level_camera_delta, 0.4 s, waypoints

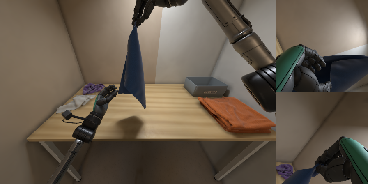R -8 -50 489, -52 76 39, -61 -65 45, 0, tips 16 43 123, 22 51 126, 5 47 125, -13 47 122, -28 49 109. L -116 224 394, 78 -49 40, 46 0 -89, 35, tips 15 -22 124, 21 -72 125, 4 -72 126, -13 -72 121, -28 -74 109. Base. Head 0 24. Camera 523, 0 52 86, 100 0 0

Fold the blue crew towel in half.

R496494505500499500500t506539476i495473486m500489494l500501500 L499499503503501495501t500500500i500500500m500500500r500500500l500500500 B500500500
